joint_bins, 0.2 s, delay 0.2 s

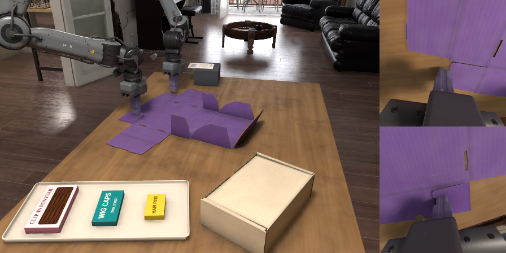R joints -15 21 -52 102 -4 -75 59, 169 -63 23, 0 1 -100, -1 -100 -1, 0. L joints -20 38 -36 107 -36 -61 81, 169 201 20, 0 -3 -100, -1 -100 3, 0. Torso joints 647. Base. Camera 902 -964 552, -44 77 -46, 87 49 -1

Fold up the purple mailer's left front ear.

128 128 128 128 128 128 128 0 129 124 126 128 130 124 127 0 128 128 128 128
